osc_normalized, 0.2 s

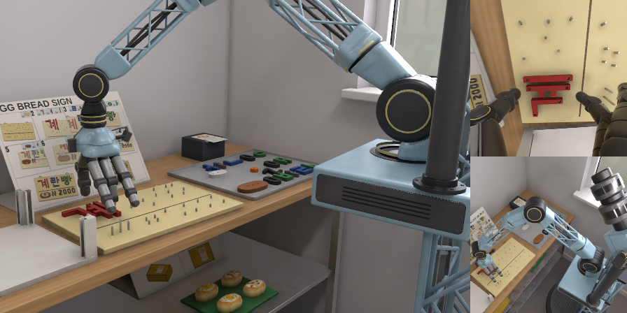R 703 330 64, 0 -2 -100, -97 22 -1, 107, tips 0 -66 176, 30 124 158, 0 64 178, -30 123 159. Camera -266 1140 490, 55 -80 -25, -82 -58 3

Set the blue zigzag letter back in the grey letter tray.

[-0.002, -0.005, 0.029, 0.000, 0.000, 0.000, -0.35, 0.000, 0.019, 0.000, 0.000, 0.008, -0.006, 0.000, -0.029, 0.000, 0.000, 0.000, 0.000]
